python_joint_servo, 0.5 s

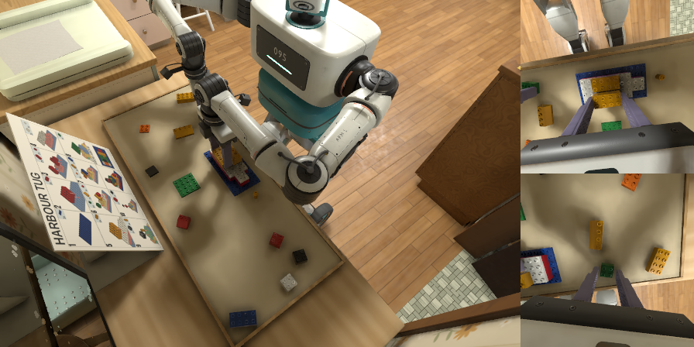R joints 98 55 -98 137 -88 86 -78, 306 -193 53, 0 0 -100, -35 -94 0, 42. L joints 86 16 -81 106 -91 99 85, 372 11 75, 0 0 -100, 9 100 0, 63. Torso joints 264. Base. Camera 638 489 816, -36 -40 -84, -77 64 2
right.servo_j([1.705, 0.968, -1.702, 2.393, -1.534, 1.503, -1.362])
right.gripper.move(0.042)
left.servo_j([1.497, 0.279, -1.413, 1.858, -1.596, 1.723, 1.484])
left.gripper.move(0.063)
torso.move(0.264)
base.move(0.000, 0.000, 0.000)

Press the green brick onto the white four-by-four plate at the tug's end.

right.servo_j([1.691, 0.964, -1.711, 2.394, -1.555, 1.494, -1.356])
left.servo_j([1.489, 0.284, -1.420, 1.872, -1.604, 1.717, 1.495])
left.gripper.move(0.053)
